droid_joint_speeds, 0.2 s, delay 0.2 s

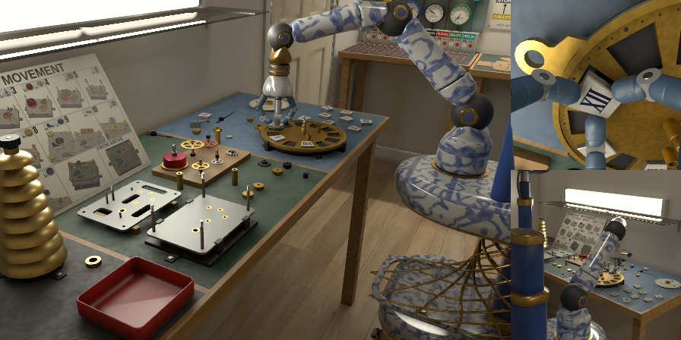R joints 2 42 45 74 -27 75 -137, 553 229 817, 0 3 -100, -100 2 0, 29, tips 0 -22 132, 20 11 133, -20 11 133. Torso joints 320. Base. Camera -20 1407 1269, 43 -80 -41, -87 -48 2

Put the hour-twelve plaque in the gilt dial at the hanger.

[-0.01, 0.02, -0.01, 0.02, -0.01, -0.03, 0.01, 0.90, 0.000, 0.000, 0.000, 0.000, 0.000, 0.000, 0.000, 0.000, 0.000, 0.000, 0.000, 0.000, 0.00]
